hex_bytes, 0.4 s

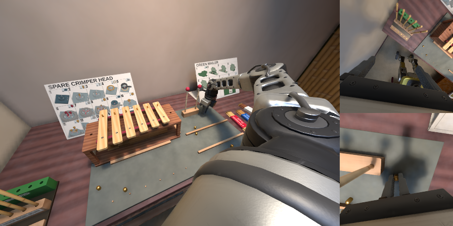R 234 493 597, -7 100 7, 72 0 69, 13. L -440 68 -63, 0 100 0, 70 0 72, 110. Base. Head -46 40. Camera 522, 0 64 76, 100 0 0

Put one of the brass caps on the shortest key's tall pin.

84F7A352880A800850FFF800800800800800800000800800800800800
